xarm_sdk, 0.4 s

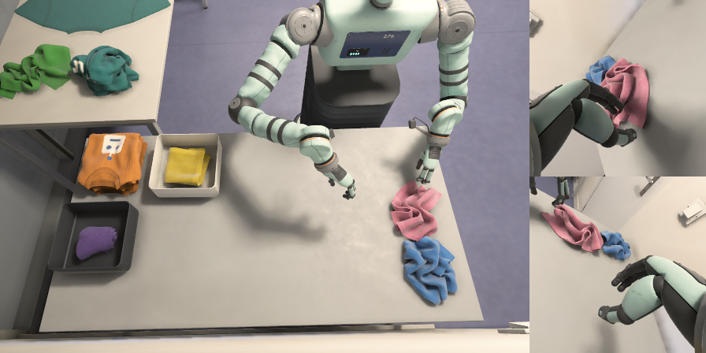R 560 -133 913, 3 4 -100, 66 75 5, 36, tips 13 15 104, 18 63 105, 3 64 105. L 473 157 818, 9 -3 -100, -98 16 -9, 35, tips 13 -17 104, 18 -63 105, 3 -66 105. Base. Camera 928 -334 1797, -42 -2 -91, 2 100 -3
right.set_servo_cartesian([559.7, -132.7, 912.6, 177.1, -0.1, 138.8])
right.set_gripper_position(374)
right.move_thumb(12.9, 15.4, 104.2)
right.move_index(17.8, 63.1, 105.2)
right.move_middle(3.5, 63.9, 105.1)
left.set_servo_cartesian([472.9, 156.6, 817.6, -174.6, -0.9, -99.3])
left.set_gripper_position(371)
left.move_thumb(12.9, -16.7, 104.1)
left.move_index(17.6, -63.1, 105.1)
left.move_middle(3.2, -65.8, 104.8)
base.move(0.0, 0.0, 0.0)

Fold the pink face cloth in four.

right.set_servo_cartesian([559.8, -132.8, 912.9, 177.1, -0.1, 138.8])
right.move_thumb(13.1, 14.5, 104.2)
right.move_index(17.9, 62.9, 105.2)
right.move_middle(3.5, 63.4, 105.2)
left.set_servo_cartesian([470.4, 158.3, 818.0, -176.9, 0.1, -97.7])
left.set_gripper_position(389)
left.move_thumb(12.9, -14.3, 104.1)
left.move_index(17.6, -63.9, 105.1)
left.move_middle(3.2, -63.8, 105.0)
base.move(0.0, 0.2, 0.0)
